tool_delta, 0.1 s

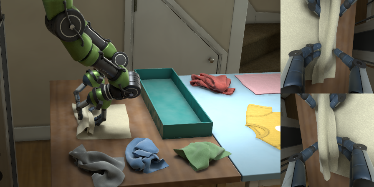R -174 754 1498, -43 86 27, 90 40 16, 35, tips 0 -26 145, 12 26 146, -12 27 147. L -195 755 1605, -27 83 -48, -90 -39 -17, 34, tips 0 26 145, 12 -24 146, -12 -25 147. Base. Camera 788, 1 39 92, 100 -4 0

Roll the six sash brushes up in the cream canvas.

R500495500511500504499t500501500i500500500m500500500 L500505500490500495506t500503501i500496501m500497500 B500500500
